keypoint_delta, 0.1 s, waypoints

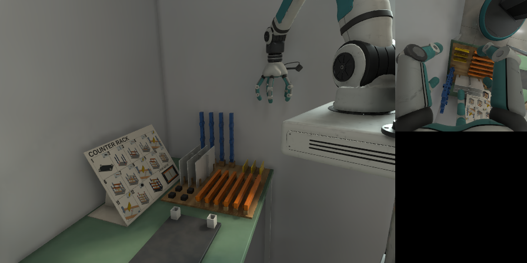R 329 161 1099, 3 100 6, -91 5 -40, 109, tips 0 -67 147, 58 -19 147, 35 49 147, -35 49 147, -58 -19 147. Base. Camera 1368, -1 26 96, 100 5 0

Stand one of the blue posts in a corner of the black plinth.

R465492509491500486513500528t500508500i489503500m493491500r507491500l511503500 B500500500
